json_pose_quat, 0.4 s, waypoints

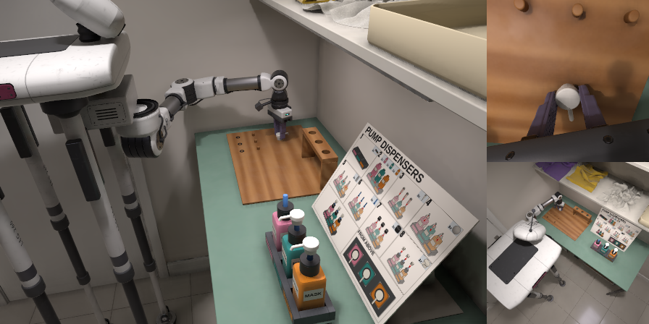R 732 269 33, 0 0 -100, -29 96 0, 31. Base. Camera 406 -1012 703, 11 85 -52, 98 -17 -6
{"arm": {"position": [0.732, 0.269, 0.033], "rotation": [0.002, 0.148, -0.989, -0.001], "gripper": 0.031}, "base": [0.000, 0.000, 0.000]}

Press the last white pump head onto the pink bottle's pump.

{"arm": {"position": [0.731, 0.264, 0.049], "rotation": [0.002, 0.163, -0.987, 0.000], "gripper": 0.020}}
